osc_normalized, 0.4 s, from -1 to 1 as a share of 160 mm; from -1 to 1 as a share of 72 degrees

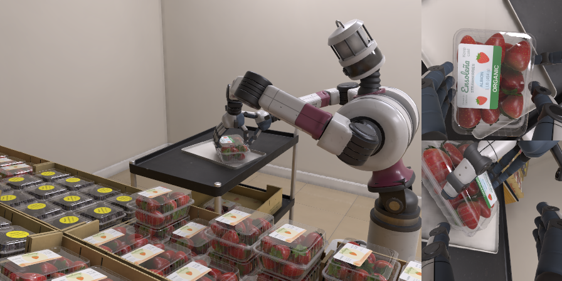R 713 -112 952, 62 71 -34, 46 3 89, 126, tips 0 -76 145, 23 74 146, 0 74 146, -23 74 146. L 708 -19 928, 22 -22 -95, -71 -70 0, 114, tips 0 67 145, 23 -64 147, 0 -65 147, -23 -65 147. Camera -101 1340 1436, 53 -79 -30, -83 -56 -1

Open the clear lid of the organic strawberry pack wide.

[0.062, 0.047, -0.009, 0.003, 0.014, -0.042, -1.00, 0.000, 0.000, 0.000, 0.000, 0.000, 0.000, 0.000, 0.000, 0.000, 0.000, 0.000, 0.000, 0.000, -0.001, 0.000, 0.000, 0.000, 0.000, -0.58, 0.000, 0.000, 0.000, 0.000, 0.000, 0.000, 0.000, 0.000, 0.000, 0.000, 0.000, 0.000]
